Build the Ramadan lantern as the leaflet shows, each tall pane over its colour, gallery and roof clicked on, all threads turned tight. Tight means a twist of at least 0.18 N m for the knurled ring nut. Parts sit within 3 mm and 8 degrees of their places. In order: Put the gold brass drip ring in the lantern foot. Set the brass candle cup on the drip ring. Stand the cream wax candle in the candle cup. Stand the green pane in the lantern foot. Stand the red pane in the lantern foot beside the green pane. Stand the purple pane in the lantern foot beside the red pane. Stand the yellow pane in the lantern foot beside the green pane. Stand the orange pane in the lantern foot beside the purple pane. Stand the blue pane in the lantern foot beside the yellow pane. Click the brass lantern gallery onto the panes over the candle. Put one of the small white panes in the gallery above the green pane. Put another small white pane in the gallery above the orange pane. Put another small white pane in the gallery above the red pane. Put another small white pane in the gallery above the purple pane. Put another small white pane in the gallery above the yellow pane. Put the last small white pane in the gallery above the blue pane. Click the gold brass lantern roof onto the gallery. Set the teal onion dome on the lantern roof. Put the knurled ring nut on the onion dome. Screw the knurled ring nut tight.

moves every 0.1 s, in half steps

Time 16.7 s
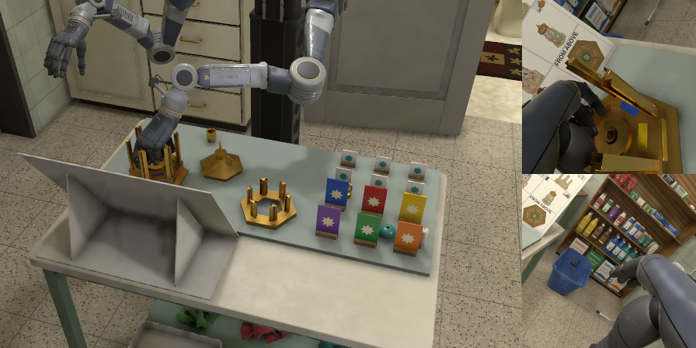C539 R368704614489590459477457413096t515488623i521606624m504606625r487607622l472604602e419723693 L435730545505600497571499570037t515489613i515417614m506457572r490459563l479461557e531684569

L504462502r500500502l500500502
L502444503r500500502e496470490
L501424502l500500501e493458488
L503416501e491456489
L502424503
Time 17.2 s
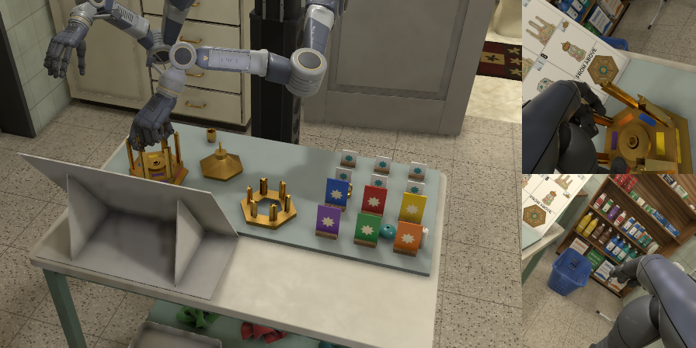C539 R368704614489590459477457413096t515488623i521606624m504606625r487607622l472604602e419723693 L435714545505600497571499570037t515489613i515417614m506456574r490459566l478461559e530675566

L501442502
L503462501
L504478500
L503490501
hold
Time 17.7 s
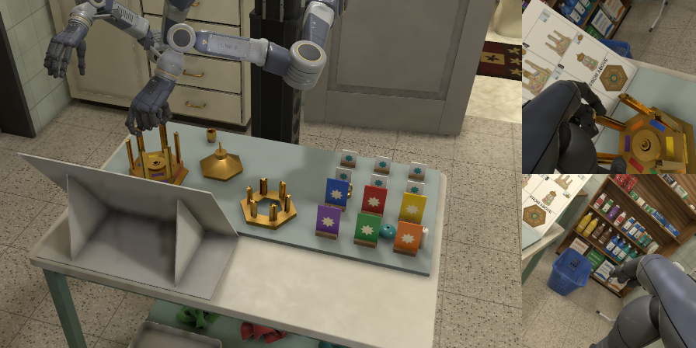C539 R368704614489590459477457413096t515488623i521606624m504606625r487607622l472604602e419723693 L435705545505600497571499570037t515489613i515417614m506456574r490459566l478461559e529671566

hold
hold
Lt500502502i500498503m500500503
Lt501507507i502492508m499498518
Lt501515510i504484510m499482539
Lt499519507i505482506m500450545
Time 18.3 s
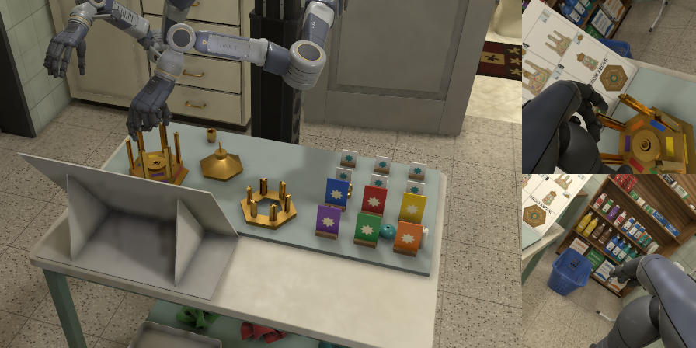C539 R368704614489590459477457413096t515488623i521606624m504606625r487607622l472604602e419723693 L435705545505600497571499570060t516500622i518402624m505448605r490459566l478461559e529671566

Lt501515502i506491502m501446531
Lt501507500i504495500m501461510
Lt499503499i503498499m501480500
Li502498500
Lt499501500i501499500
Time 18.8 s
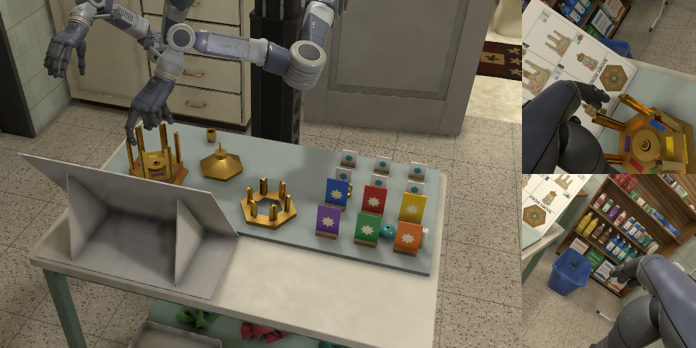C539 R368704614489590459477457413096t515488623i521606624m504606625r487607622l472604602e419723693 L435705545505600497571499570096t515512623i524394624m506394625r490459566l478461559e529671566

L504496502t500489501i500509501m500506500
L508488509t500482501i500515501m500512500
L516480518500502500500t500485501i500513500m500512500
L533478538500504500500t500487500i500512500m500512500
L548480559500506500500t500487500i500513500m500512500e540502492
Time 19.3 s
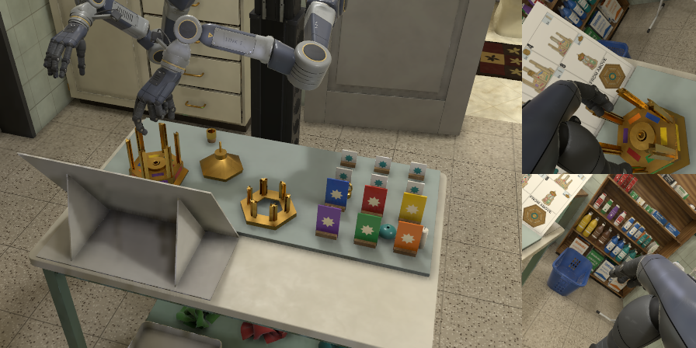C539 R368704614489590459477457413096t515488623i521606624m504606625r487607622l472604602e419723693 L440701551505600496573499569065t515492624i523413625m506410625r490459566l478461559e532671565

L562488574500506500500t500489500i500513500m500512500e547502492
L568498583499508498500t500496500i500505500m500511500
L569510585499508498500t500498500i500504500m500505500
L568522583500508500500t500502500i500501500m500499500
L564538581500508500500t500495500i500504500m500501500r500500499e542528507
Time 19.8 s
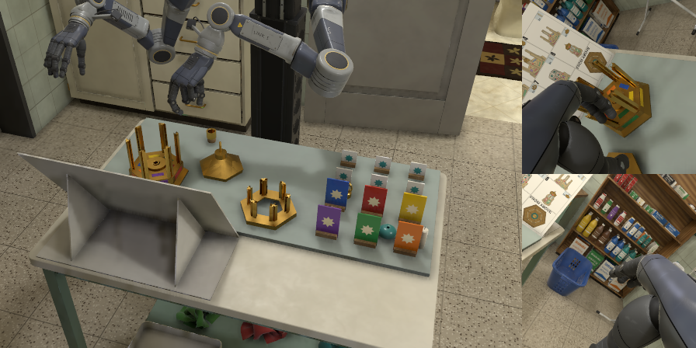C539 R368704614489590459477457413096t515488623i521606624m504606625r487607622l472604602e419723693 L457704572504600495577500563048t515485624i523423625m506420625r490459566l478461559e545676564

L560550574499506498500t500498500i500501500m500503500r500501500
L549564561501506497500t500493499i500503499m500505499r500500499l501500499
L538572547502504499500t500501500i500499500m500502500r500500501l501500500
L523570530e531540516
L512558516500502500500e520526513
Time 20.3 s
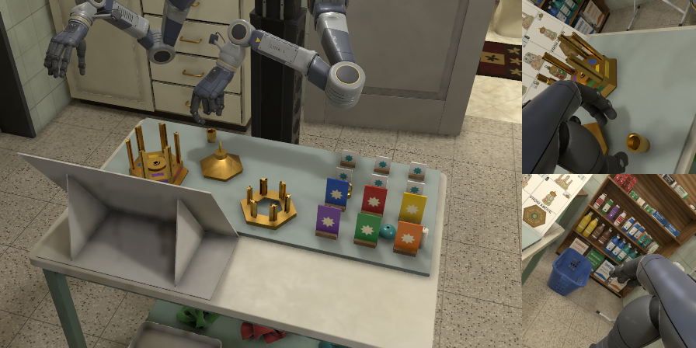C539 R368704614489590459477457413096t515488623i521606624m504606625r487607622l472604602e419723694 L468721585504600494579500561043t515482624i523424625m506424625r490460566l479461559e555686568

L506540506t500501500e512516509
L504524502
L501510502
hold
hold
L503500501
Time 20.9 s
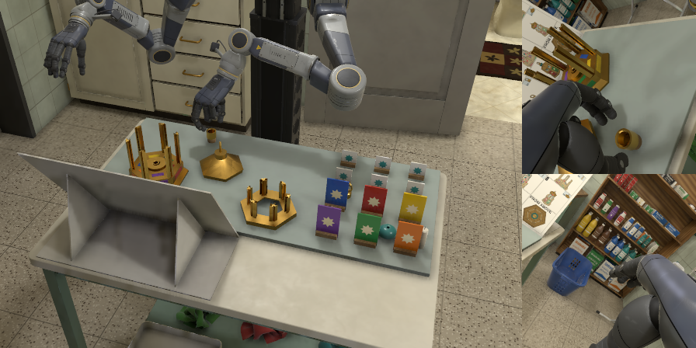C539 R368704614489590459477457413096t515488623i521606624m504606625r487607622l472604602e419723693 L468726585504600494580500560043t515483624i523424625m506424625r490460566l479461559e556689569

L503510501
L502522499
L501528502
L501528502t500496500i500504500m500504500
L503524501t500488500i500512500m500512500
